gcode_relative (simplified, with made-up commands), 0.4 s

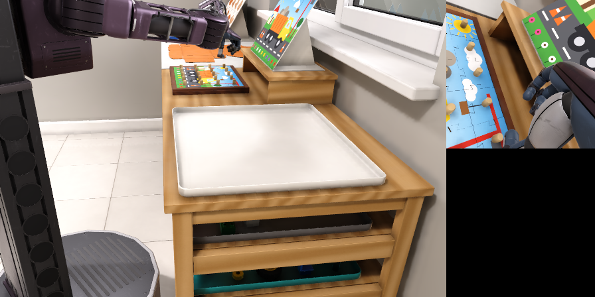R 658 7 858, 5 0 -100, 99 10 5, 25, tips 13 13 91, 14 65 92, 6 37 62, -8 34 55, -18 33 49. Base. Camera -319 -987 1161, 63 65 -43, 72 -69 2

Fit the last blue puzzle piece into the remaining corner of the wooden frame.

G91 G1 X-33.7 Y72.5 Z19.6 A0.0 B0.0 C0.0 S26.0
M100 (thumb) 0.0 0.6 -1.0
